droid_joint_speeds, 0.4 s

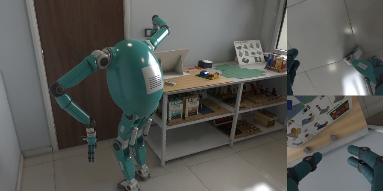R joints 70 110 -47 56 101 -106 -69, 331 -707 1103, -3 0 -100, 77 64 -2, 46, tips 0 -32 146, 12 30 146, -12 30 146. L joints 25 71 -111 106 -21 -38 -107, -6 395 521, 0 -1 -100, 67 -75 1, 126, tips 0 75 145, 12 -74 147, -12 -74 147. Torso joints 448. Base. Camera -1121 1148 1480, 61 -70 -38, -75 -66 0

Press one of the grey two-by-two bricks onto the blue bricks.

[-0.04, -0.07, -0.03, -0.04, -0.01, 0.07, -0.02, 0.64, 0.000, 0.000, 0.000, 0.000, 0.000, 0.000, 0.000, 0.000, 0.000, 0.05, 0.00, -0.02, 0.01, 0.07, 0.01, -0.04, 0.00, 0.000, 0.000, 0.000, 0.000, 0.000, 0.000, 0.000, 0.000, 0.000, 0.000, 0.011, 0.000, 0.015]
